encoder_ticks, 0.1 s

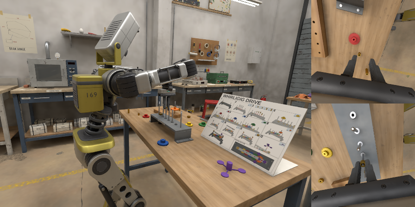R joints 104 11 -103 89 -76 81 -6, 430 9 155, 0 0 -100, -99 16 0, 14. L joints 123 68 -123 114 -80 84 -58, 390 318 163, 0 0 -100, -99 16 0, 35. Torso joints 403. Base. Camera -225 -824 407, 55 81 -22, 83 -56 2
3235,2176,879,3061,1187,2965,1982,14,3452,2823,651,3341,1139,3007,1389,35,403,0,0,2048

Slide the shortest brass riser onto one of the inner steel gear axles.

3211,2173,862,3064,1164,2942,1987,0,3452,2823,651,3340,1139,3007,1389,35,403,0,0,2048
